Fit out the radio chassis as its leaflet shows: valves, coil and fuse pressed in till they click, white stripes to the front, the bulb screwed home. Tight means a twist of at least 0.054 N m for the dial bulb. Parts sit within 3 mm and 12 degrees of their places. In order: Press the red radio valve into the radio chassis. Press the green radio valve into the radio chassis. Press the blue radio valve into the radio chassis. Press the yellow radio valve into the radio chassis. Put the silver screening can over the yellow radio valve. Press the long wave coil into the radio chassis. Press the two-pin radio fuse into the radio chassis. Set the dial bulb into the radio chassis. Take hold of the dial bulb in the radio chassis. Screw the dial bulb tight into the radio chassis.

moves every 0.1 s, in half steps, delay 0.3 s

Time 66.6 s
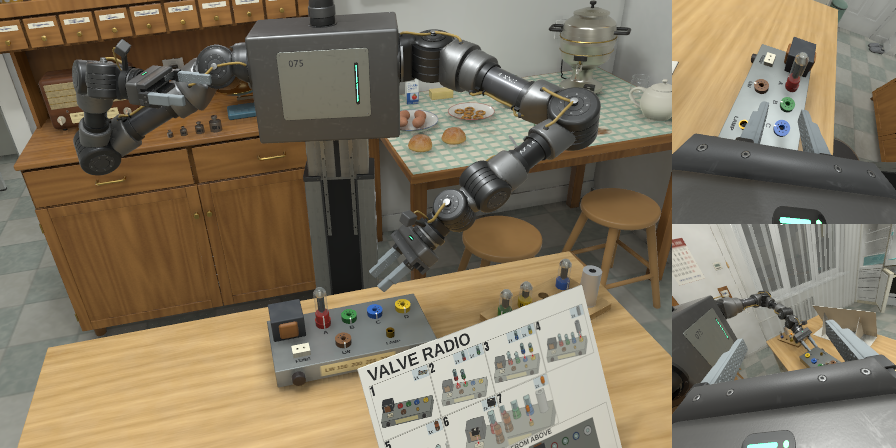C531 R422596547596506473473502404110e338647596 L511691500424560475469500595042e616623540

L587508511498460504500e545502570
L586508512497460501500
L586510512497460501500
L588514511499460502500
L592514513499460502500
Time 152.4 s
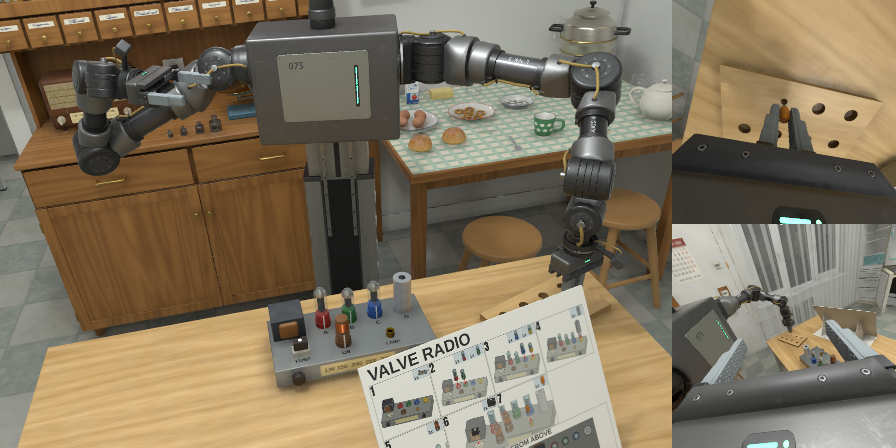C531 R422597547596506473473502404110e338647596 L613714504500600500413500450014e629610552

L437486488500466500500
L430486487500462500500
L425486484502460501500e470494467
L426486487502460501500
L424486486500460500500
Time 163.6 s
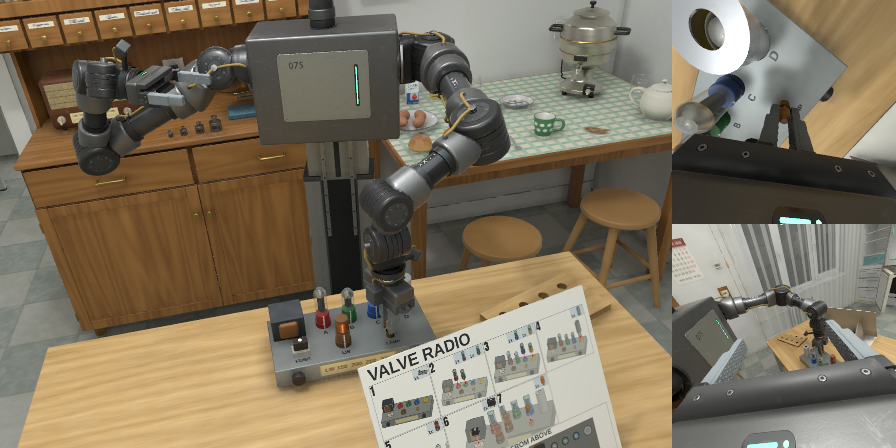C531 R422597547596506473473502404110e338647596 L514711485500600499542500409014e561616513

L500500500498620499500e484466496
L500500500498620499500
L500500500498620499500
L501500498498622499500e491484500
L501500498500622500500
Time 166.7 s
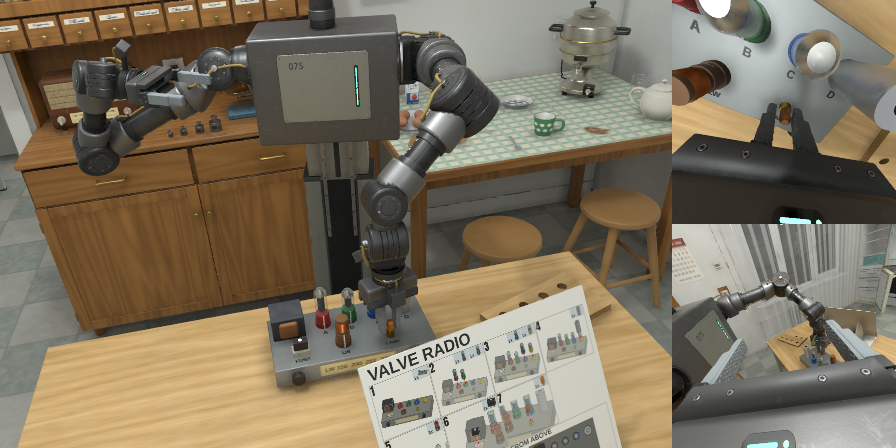C531 R422597547596506473473502404110e338647596 L513711485500600499591501541022e553600513

L502500501502386501500
L502500501500380500500
L499500502500380500500
L498500499500380500500
L500500500500382500500
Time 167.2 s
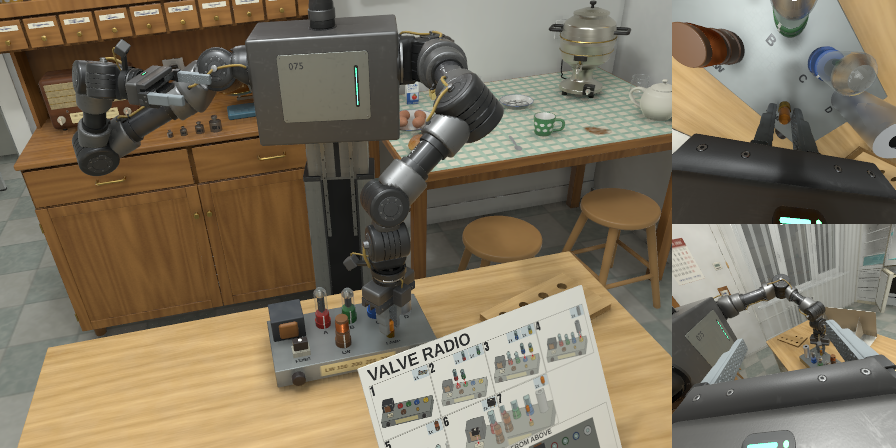C531 R422597547596506473473502404110e338647596 L514710485500600500563501578022e555604513

L500500500500382500500
L500500500500380500500
L500500500500380500500
L500500500500380500500
L500500500499382502500
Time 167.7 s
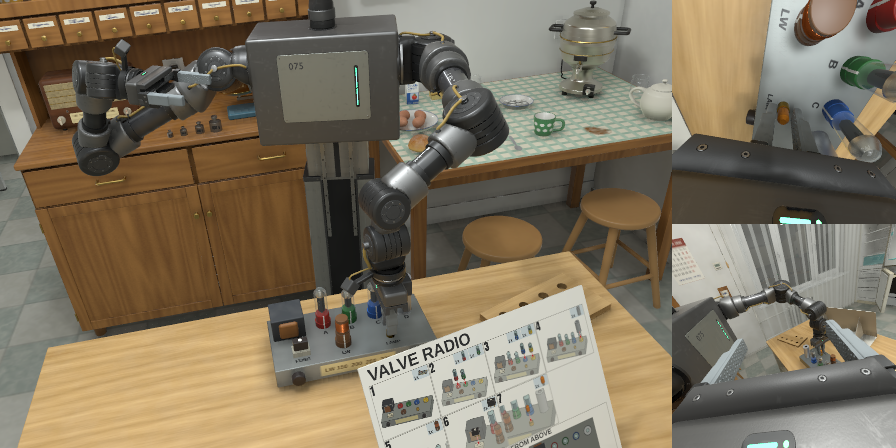C531 R422597547596506473473502404110e338647595 L514710485500600500469500595022e559611513

L500500500499380502500
L500500500500378500500e500508500
L500500500500378500500
L500498500500380500500e498494499
L502500501500380500500
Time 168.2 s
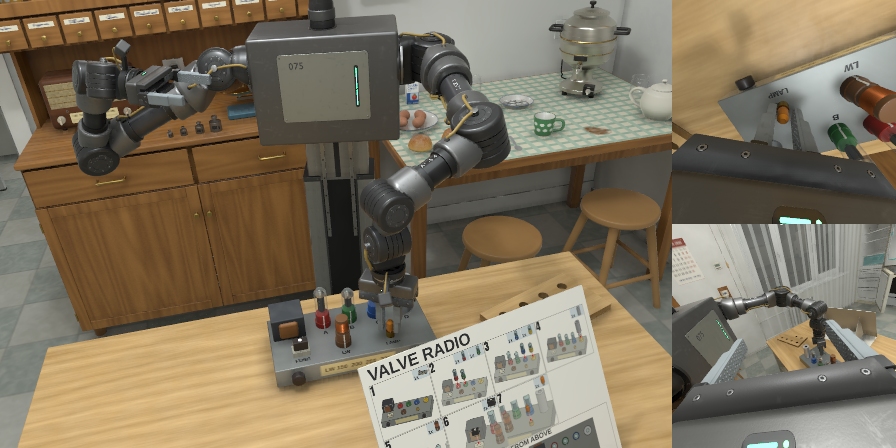C531 R422597547596506473473502404110e338647595 L514710485500600499401500516022e562619514

L502500501500380500500e499494502
L502502501502380501500e498496499
L500500500500380500500e499492502
L498500499500380500500e501500503
L498498499500380500500e498500499
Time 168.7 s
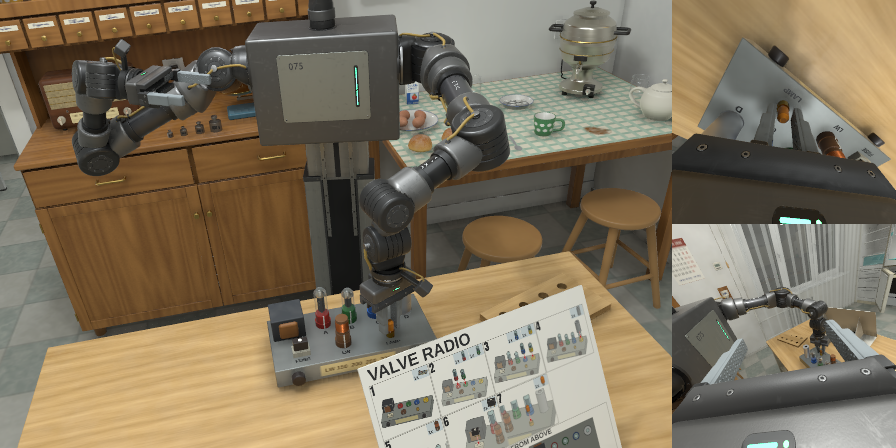C531 R422596547596506473473502404110e338647596 L514711485500600499433500426022e562618514

L500500500499380502500e499500497
L500500500499380502500e501502498
L500498500500380500500e501494503
L501502503502388501500
L500500500502424501500
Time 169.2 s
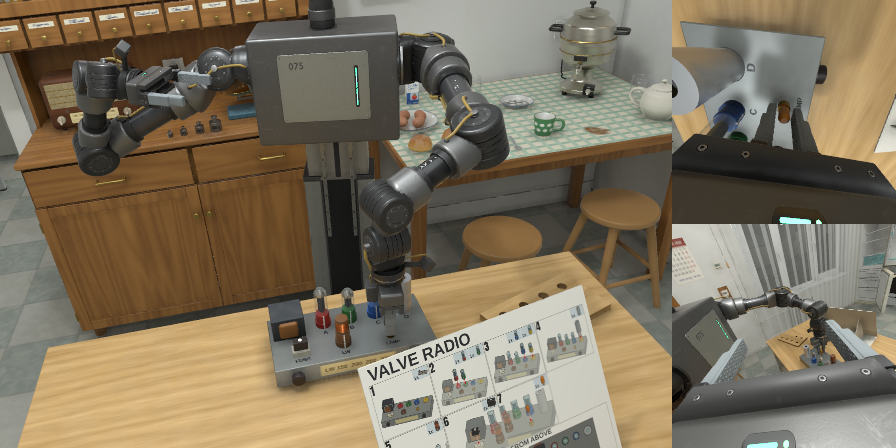C531 R422597547596506473473503404110e338648595 L514711485500600499516499401022e561618514

L502502501500466500500
hold
L500500500500500500489
hold
hold
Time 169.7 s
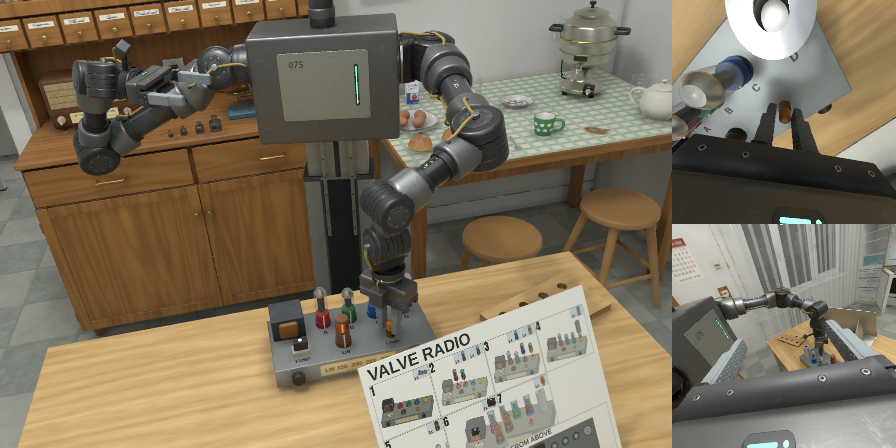C531 R422597547596506473473502404110e338647596 L514711485500600500578500437022e562619514

hold
L499498502500508500500e502490501
L499498502500544500500e497482496
L499498502500586500500
L499498502500614500500
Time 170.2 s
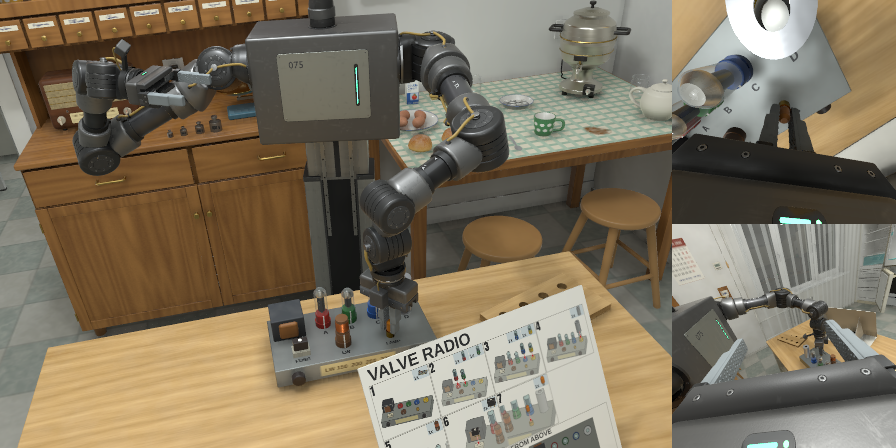C531 R422597547596506473473502404110e338647596 L514711484500600500578500437014e562619514

L499498502500620500500
L500498500500620500500e487470495
L500498500498620499500
L500498500498620499500
L500498500498620499500e487468495
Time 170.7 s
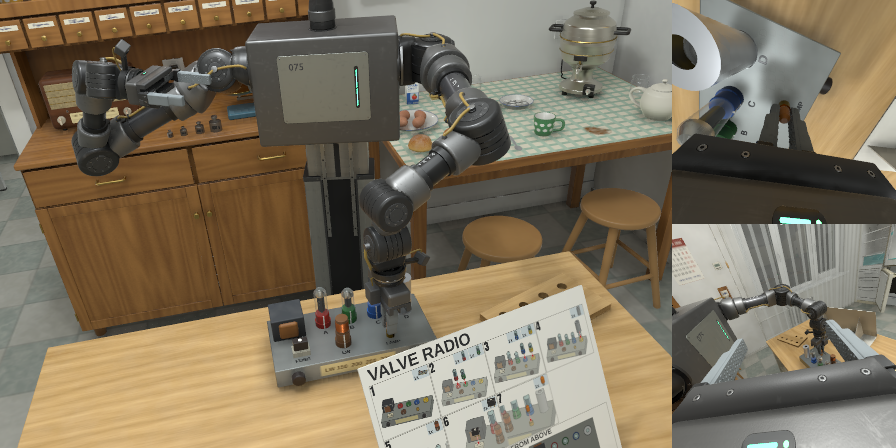C531 R422597547596507473473503404110e337647595 L514711485500600500523500403014e561615513

L500498500500620500500
L500498500498620499500
L500498500498620499500
L499498497498620499500e488486501
L498498499500620500500e498494499
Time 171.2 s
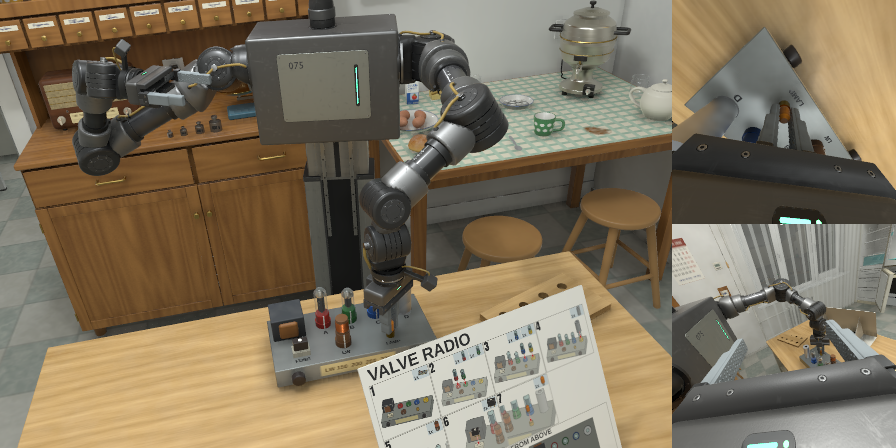C531 R422596547596506473473502404110e338647596 L514711485500600500431500428014e558608513

L498498499500620500500e501496498
L498498499500622500500e501496498
L498498499498620499500e501496498
L498498499498620499500e503500499
L496498498500620500500e504500497
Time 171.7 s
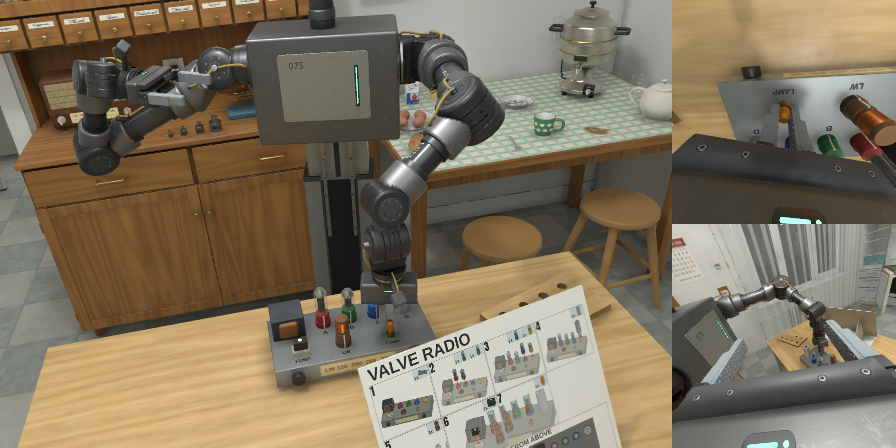C531 R422596547596507473473502404110e338647596 L514711485500600500402500519014e556604513

L496498498500620500500e503504499
L496496498500620500500
L496496500499620502500e502498501
L496496500500620500500e505502498
L496496500500620500500
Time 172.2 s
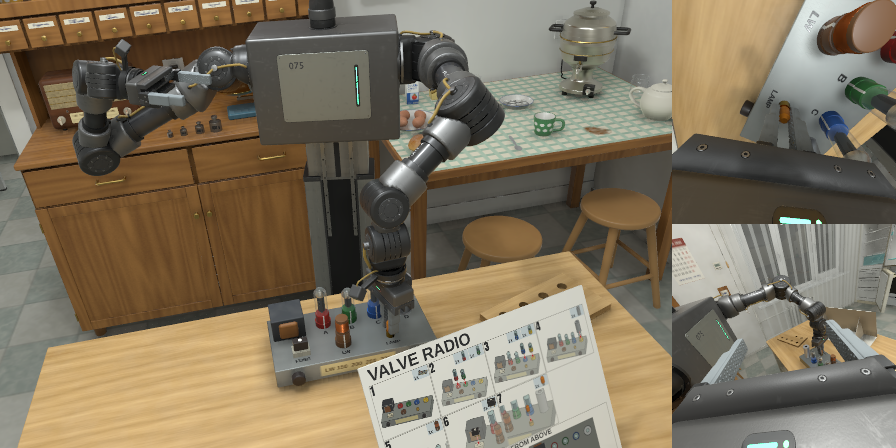C531 R423596547596507473473502404110e338647596 L514711485500600500472500596014e555604513

L497496501500622500500
L497496501499622502500
L497496501500614500500
L497496501500576500500
L497496501500534500500
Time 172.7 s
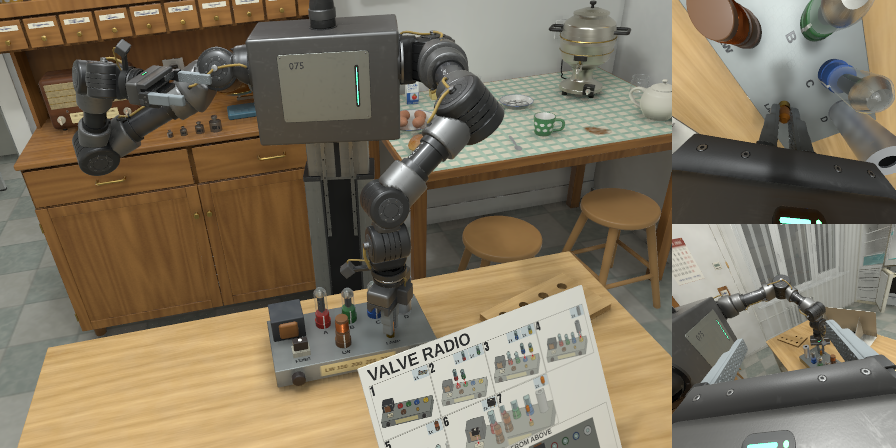C531 R423596547596507473473502404110e338647596 L514711485500600500557500582014e555603513

hold
hold
hold
L497496501500498500510
L497496501500498500508
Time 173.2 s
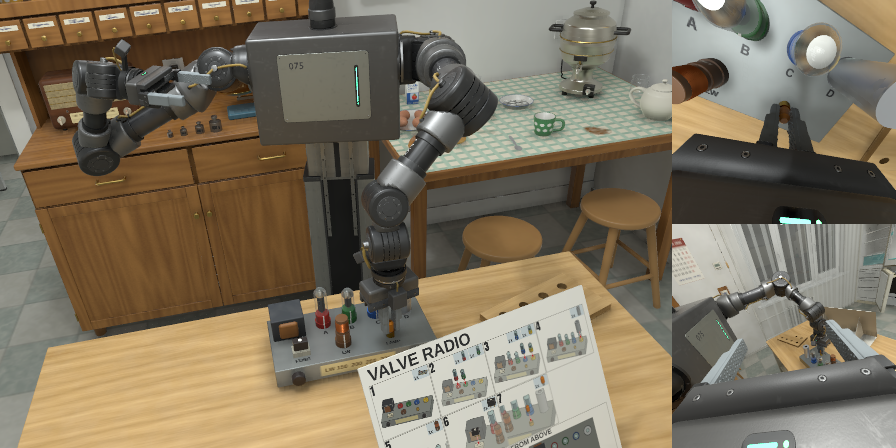C531 R422597547596507473473503404110e338647596 L514711484500600500591500540014e552600513

hold
hold
L502500501500476500500
L502500501500434500500
L502500501499398502500
L502500501499382502500
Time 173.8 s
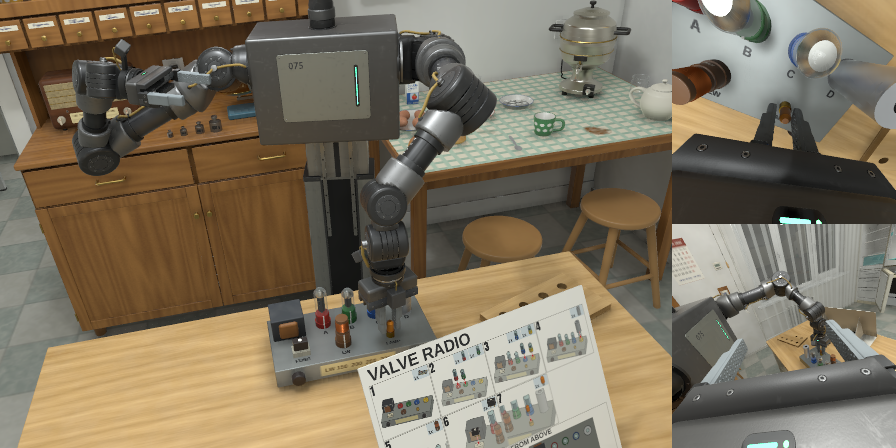C531 R422597547596506473473502404110e338647596 L514710485500600500591500541022e551599513

L502500501500380500500
L500502500500380500500
L498500499500380500500
L500500500500380500500
L500500500500380500500
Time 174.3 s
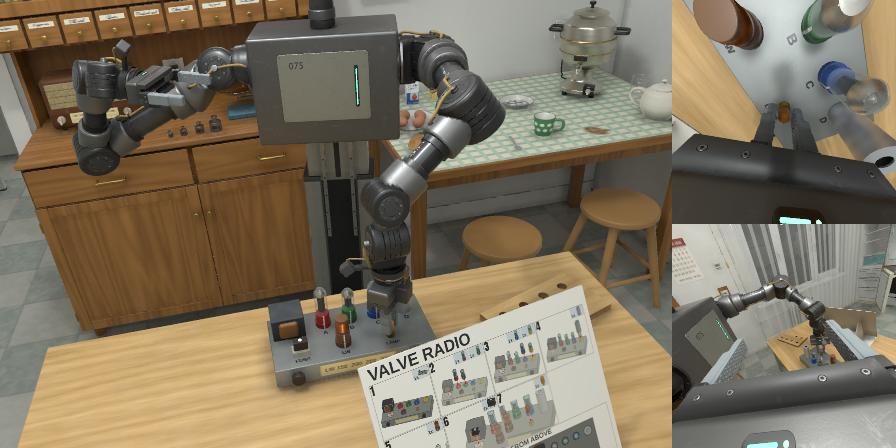C531 R422597547596506473473502404110e338647596 L514710485500600500529500596022e557606513

L500500500500380500500
L500500500499380502500
L500500500499380502500
L500502500500380500500
L500500500500382500500
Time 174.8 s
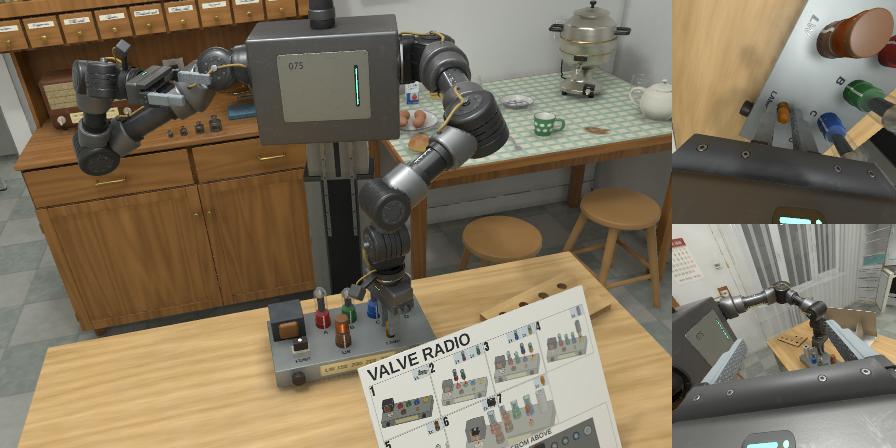C531 R422597547596506473473502404110e338647596 L514711485500600500443500582022e559612513

L500500500500382500500e502512501
L500500500500380500500e503502504
L500498500500380500500e496492498
L500498500500380500500
L501502503499382502500e503500499
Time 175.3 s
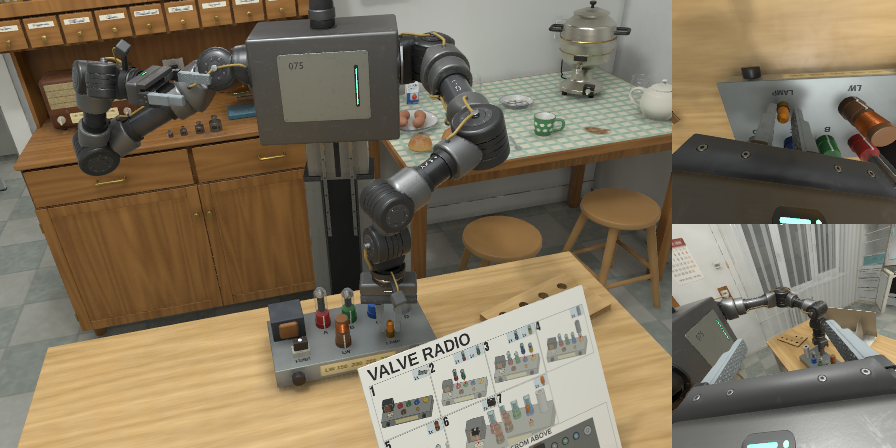C531 R422597547596506473473502404110e338647596 L514711485500600499400500498022e562619514

L500500500499380502500
L502500501502378501500e498494499
L502500501502378501500e498498499
L500498500500380500500e496490498
L498500499500382500500e501500503
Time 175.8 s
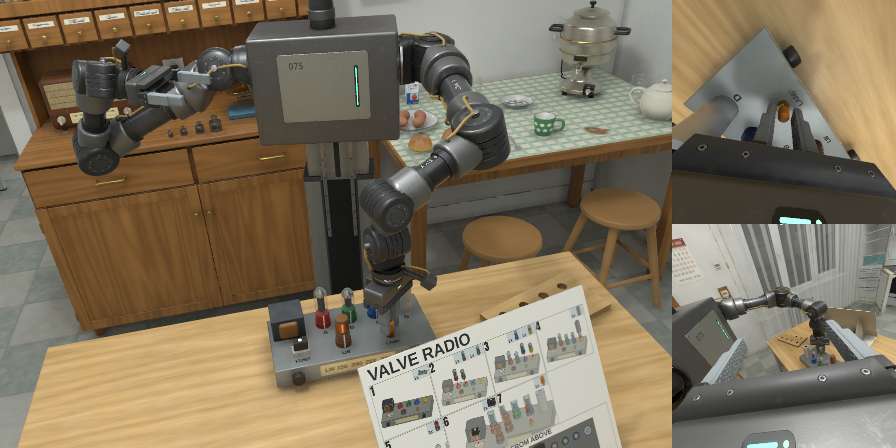C531 R422596547596506473473502404110e338647596 L514710485500600499447499415022e562618514

L500500500500380500500e501500503
L502500501500380500500e500502500
L502500501500402500500e500496500
L500500500499446502500
hold
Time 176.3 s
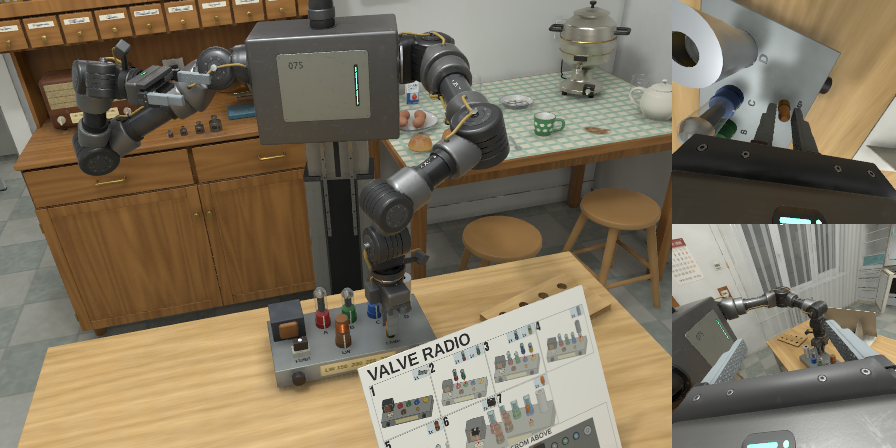C531 R422596547596506473473502404110e338647596 L514711485500600500551499414022e561618514

L499502502500498500500
L500500500500500500488
hold
hold
hold
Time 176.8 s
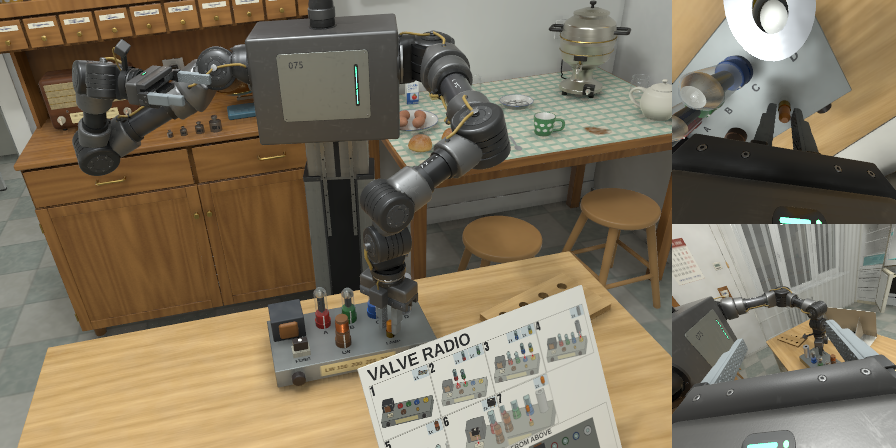C531 R422597547596506473473502404110e338647596 L514711485500600499577499436022e561618514

L499500502500524500500
L499500502500566500500
L499500502501602498500e488474496
L499500502501618498500
L500500500501620498500
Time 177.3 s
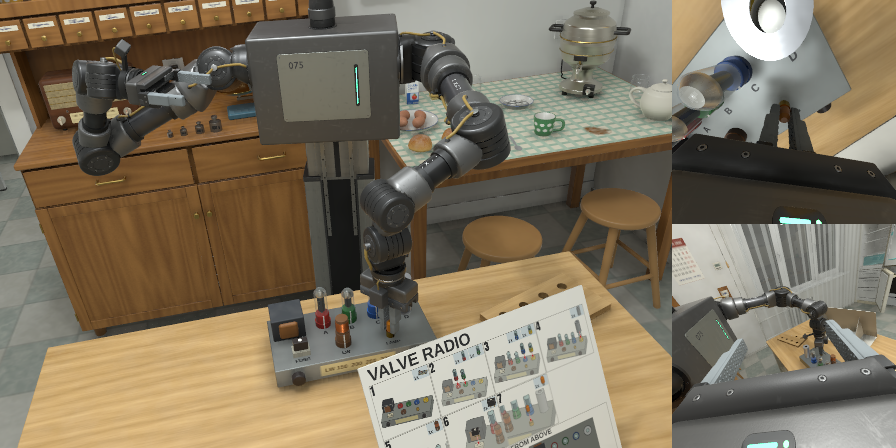C531 R422597547596506473473502404110e338647596 L514711485500600499571499430014e562617514

L500498500500620500500e488468496
L500498500500620500500
L500498500498620499500
L500498500498620499500
L500498500498620499500e482468500
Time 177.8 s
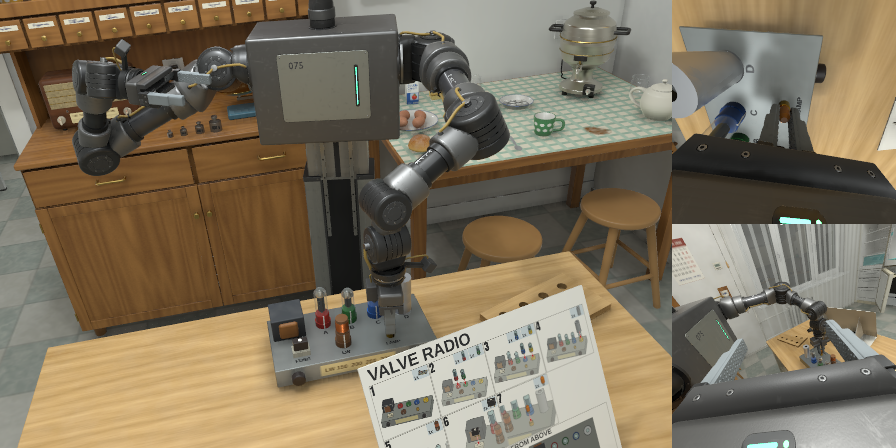C531 R422597547596506473473502404110e338647596 L514711485500600500483500402014e559610513

L500498500498622499500e484478501
L498498499498620499500
L498498499498620499500e496494500
L498498499498620499500e505504498
L498498499500620500500
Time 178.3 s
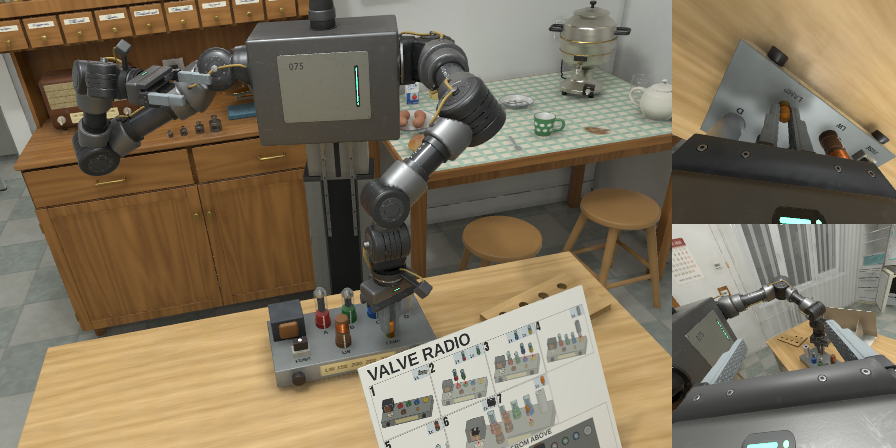C531 R422597547596507473473503404110e338647595 L514711485500600500408500461014e556604513

L498498499500620500500e503502499
L498498499500620500500e501496498
L498498499499620502500e504498500
L496498498500622500500e501500498
L496498498500622500500e504502497
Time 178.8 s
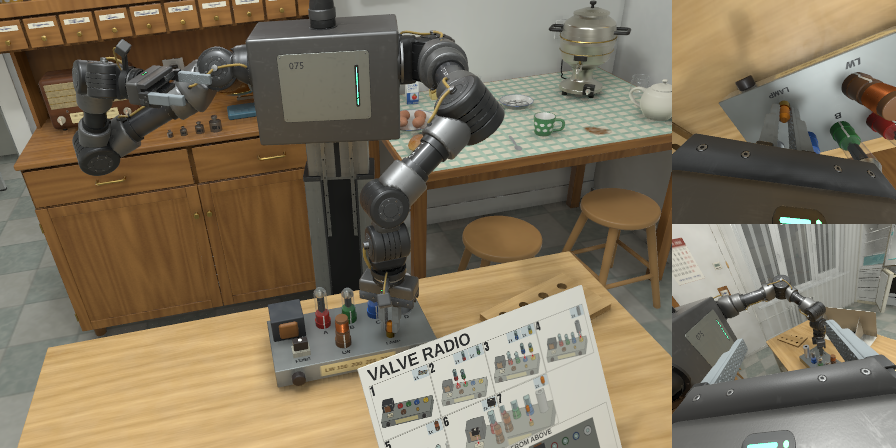C531 R423596547596507473473502404110e338647596 L514711485500600500412500548014e555604513

L496498498500620500500e501500498
L496498500499620502500e505496498
L496498500499620502500
L497496501500620500500e488484501
L497496501500620500500
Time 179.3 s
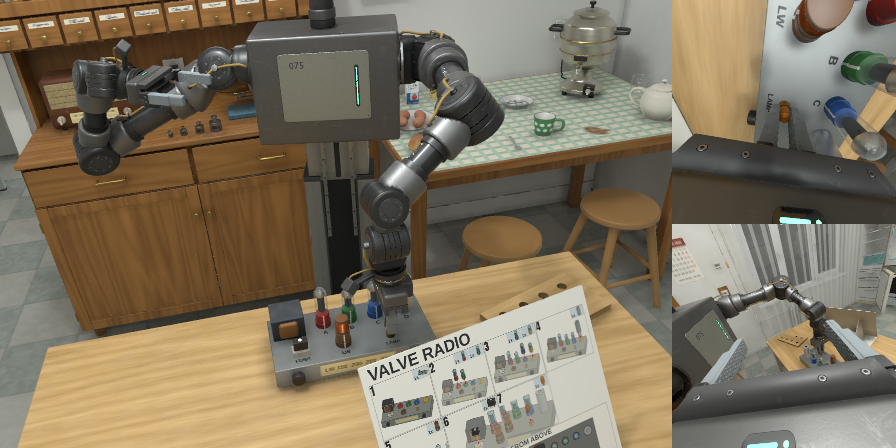C531 R423596547596507473473502404110e338647596 L514711485500600500493500600014e555605513

L497496501500620500500
L500496500500598500500
L499498497498554499500
L499498497500518500500
L499498497
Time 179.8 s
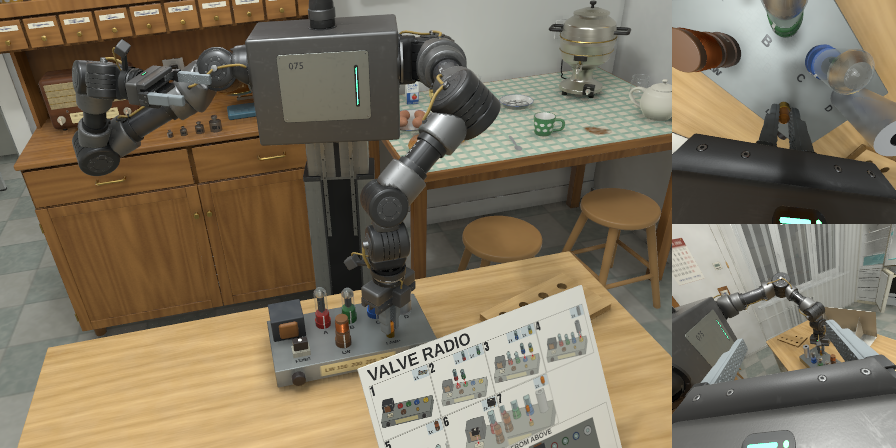C531 R422597547596506473473502404110e338647596 L514711485500600500585500553014e552600513

hold
L499498497497500501518
hold
hold
hold
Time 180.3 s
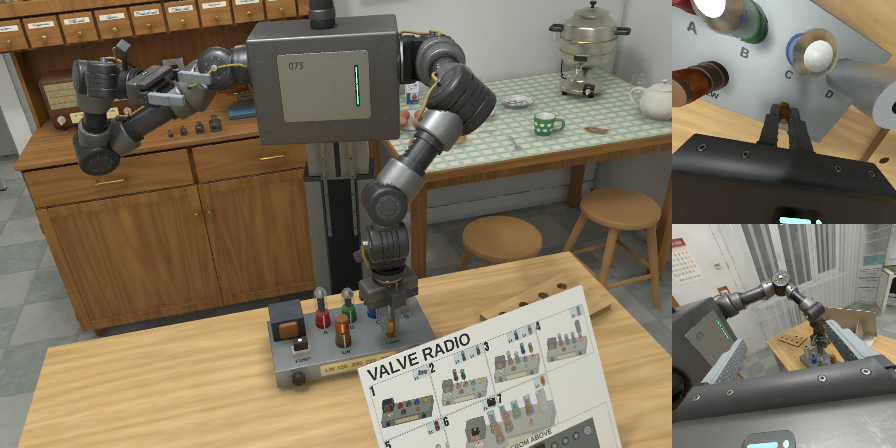C531 R422596547596506473473502404110e338647596 L514711485500600500592500540014e551599513

L502496501
L502482501
L502460501500498500500
L502438501500490500500
L500422504500480500500
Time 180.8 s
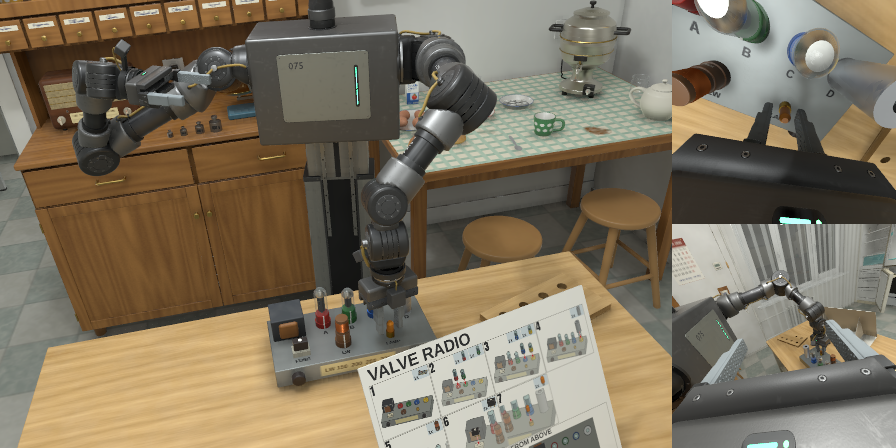C531 R422597547596506473473503404110e338647596 L514709485500600499592500540032e552598513

L496418516502470501500
L493424532502462501500
L490436560500458500500
L484444588501458498500
L481448607503458499500
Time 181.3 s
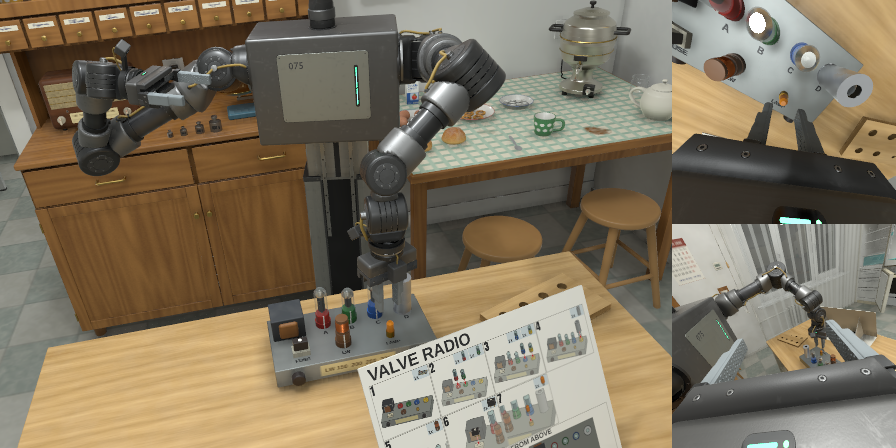C531 R422597547596506473473502404110e338647596 L513694486500600499585501552032e555588515

L480450609502458501500
L483456595500464500500e503462513
L487466574500472500500
L490478546502482501500
L494490529503490499500
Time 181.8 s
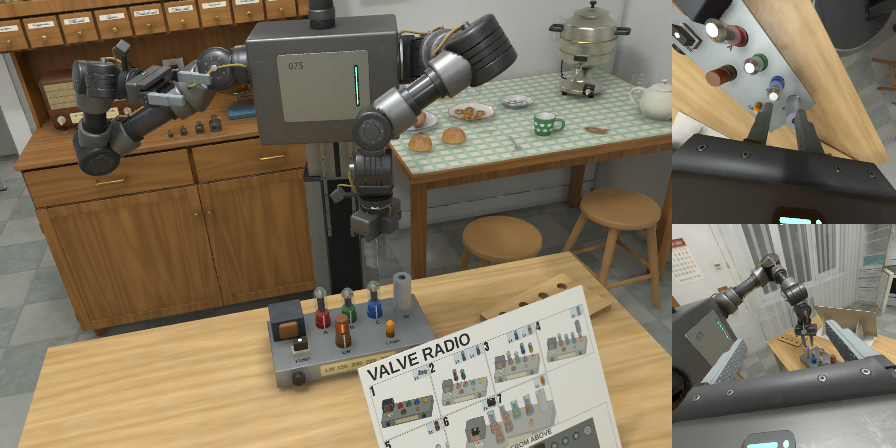C531 R422597547596506473473502404110e338647596 L509681508500600499562501578032e560578518

L498496513
L500498504500498500500
hold
hold
hold
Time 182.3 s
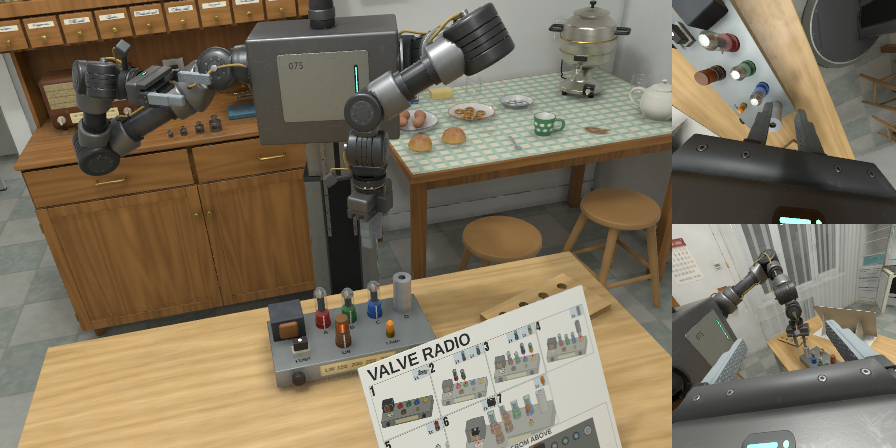C531 R422597547596506473473503404110e338647596 L508677517500600499553500585032e559574519

hold
hold
hold
hold
hold
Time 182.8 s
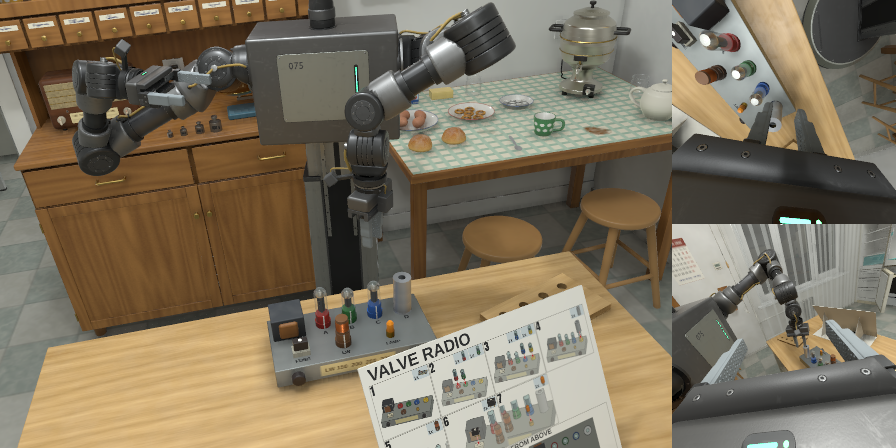C531 R422597547596506473473502404110e338647596 L508677517500600499552501585032e560574519

hold
hold
hold
hold
hold
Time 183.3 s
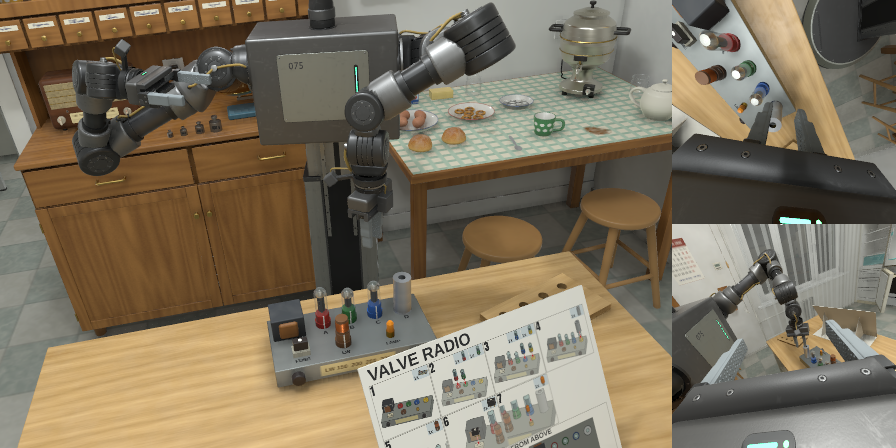C531 R422597547596506473473502404110e338647596 L508677517500600499552501585032e560574519

done
